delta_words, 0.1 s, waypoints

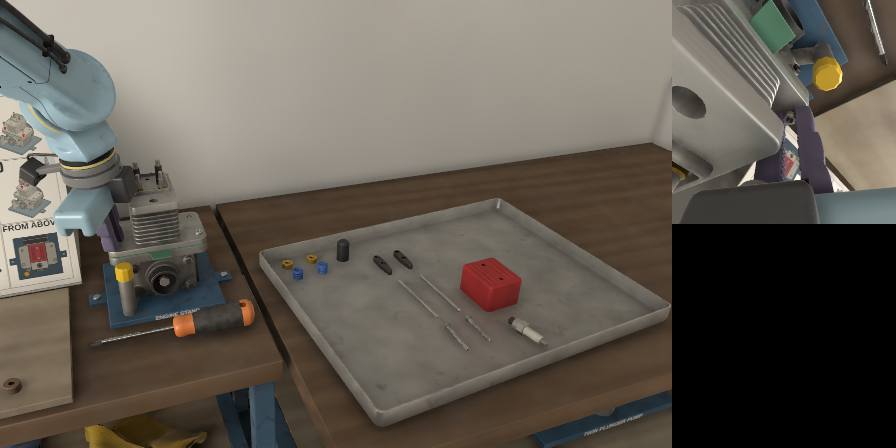R -274 403 693, 8 99 12, -7 13 -99, 9. Base. Camera 507, 1 48 88, 100 -3 0

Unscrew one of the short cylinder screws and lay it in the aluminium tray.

R left 4 down 2 near 2 tipnear 5 ccw 54 tipright 7 close 9 B500500500
